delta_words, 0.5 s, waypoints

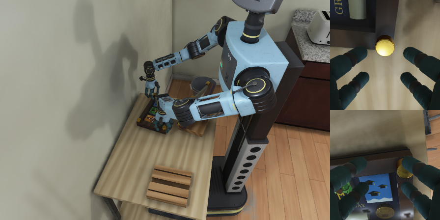R -106 1015 1103, 4 100 -3, 50 0 87, 40, tips 18 -29 131, 19 27 131, -19 29 131, -19 -30 131. L -31 1016 808, -2 100 -5, 95 0 -30, 42, tips 18 29 131, 19 -29 131, -19 -29 131, -19 29 131. Base. Camera 1089, -2 73 68, 100 2 0

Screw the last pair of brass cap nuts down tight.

R right 1 up 7 away 1 tipaway 0 open 1t500500500i500501501m500500500r500500500 L right 1 up 6 tipaway 0 open 1t500500500i500500500m500500500r500501500 B500500500
